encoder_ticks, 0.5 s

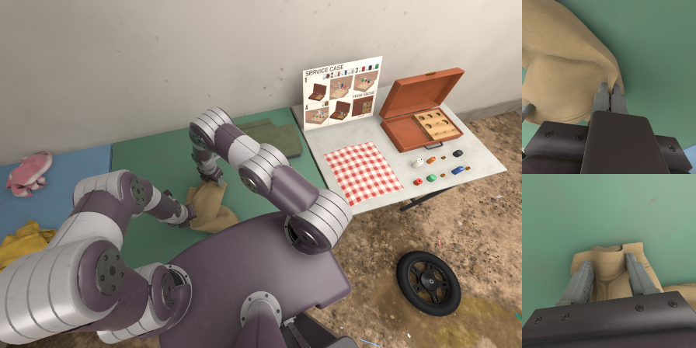R joints -26 80 -6 85 0 21 -101, 464 7 36, 0 0 -100, -80 -61 0, 51. L joints -7 10 95 69 -6 -3 -168, 331 156 58, 16 -3 -99, 0 100 -3, 7. Torso joints 820. Base. Camera 1 -25 896, 42 -18 -89, -40 -92 0
1753,2958,1980,3017,2043,2282,900,51,1970,2161,3134,2828,1983,2009,142,7,820,0,0,2048

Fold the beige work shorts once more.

1753,2959,1980,3016,2043,2283,899,44,1971,2160,3134,2827,1984,2010,140,6,820,0,0,2048
